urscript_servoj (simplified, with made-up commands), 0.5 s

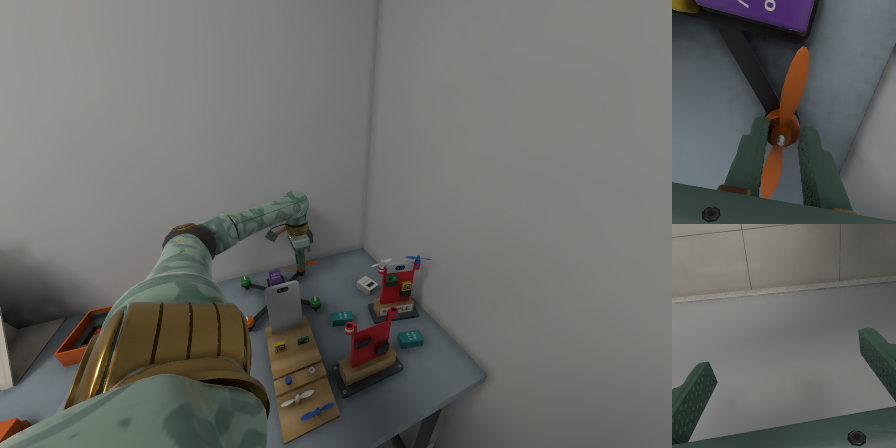R joints 149 81 -133 125 -117 107 -173, 398 -380 137, 0 0 -100, 0 100 0, 110. L joints -15 79 31 76 115 -109 9, 363 672 50, 1 0 -100, 13 99 0, 24. Torso joints 236. Base. Head 60 26. Camera 157 79 500, 45 78 -44, 86 -50 0
right: servoj([2.5933, 1.4085, -2.3268, 2.1742, -2.0501, 1.8688, -3.0214])
right: rq_move(0)
left: servoj([-0.2700, 1.3797, 0.5411, 1.3334, 2.0108, -1.9055, 0.1527])
left: rq_move(198)
set_torso([0.236])
set_base([0.000, 0.000, 0.0000])
set_head([1.0440, 0.4577])

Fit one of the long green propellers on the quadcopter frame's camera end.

left: servoj([-0.3191, 1.3528, 0.7516, 1.5381, 2.1466, -2.1950, 0.2677])
set_base([0.000, 0.000, 0.0001])
